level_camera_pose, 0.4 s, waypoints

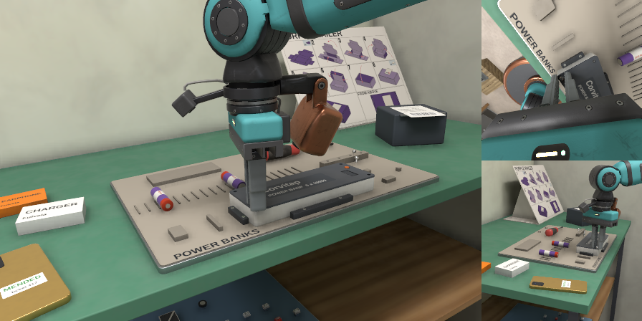R 10 207 458, 0 100 -1, -18 1 98, 13. Camera 1106, -2 32 95, 100 5 0
R503552364500600499482501598013

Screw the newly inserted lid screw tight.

R503552364500600500408500539013
